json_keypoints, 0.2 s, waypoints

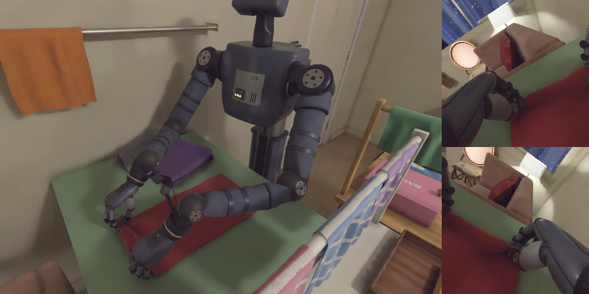R 641 -91 834, 20 14 -97, 97 -16 17, 4, tips 16 41 122, 21 61 125, 4 59 125, -13 55 122, -28 57 109. L 675 75 833, 14 -20 -97, -97 16 -17, 0, tips 19 -45 123, 21 -59 127, 4 -51 124, -13 -48 121, -28 -51 110. Base. Camera 827 459 1441, -66 -54 -53, -65 76 3
{"right": {"points": [617.1, -108.0, 950.1, 629.3, -89.1, 831.6, 652.3, -93.0, 835.7], "thumb": [16.1, 41.3, 122.4], "index": [20.8, 60.7, 125.1], "middle": [4.4, 59.3, 124.7], "ring": [-12.5, 55.3, 121.7], "little": [-27.8, 57.1, 109.1]}, "left": {"points": [658.6, 99.1, 949.5, 665.2, 76.7, 831.4, 684.6, 73.6, 834.7], "thumb": [18.7, -44.8, 122.8], "index": [21.3, -59.2, 126.7], "middle": [4.1, -51.2, 124.4], "ring": [-12.7, -48.3, 121.4], "little": [-27.8, -50.6, 109.5]}, "base": [0.0, 0.0, 0.000]}

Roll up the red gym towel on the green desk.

{"right": {"points": [609.9, -107.2, 952.1, 628.4, -89.4, 834.5, 647.6, -92.6, 838.7], "thumb": [15.5, 44.1, 121.4], "index": [20.5, 57.7, 124.2], "middle": [4.6, 58.5, 124.3], "ring": [-12.5, 56.0, 121.6], "little": [-27.7, 57.0, 109.1]}, "left": {"points": [650.7, 100.5, 951.3, 662.5, 76.7, 833.9, 681.8, 73.6, 838.2], "thumb": [17.4, -56.6, 118.0], "index": [20.0, -44.7, 121.5], "middle": [4.0, -48.9, 123.6], "ring": [-12.6, -48.6, 121.4], "little": [-27.7, -51.0, 109.5]}, "base": [0.2, 0.0, 0.000]}
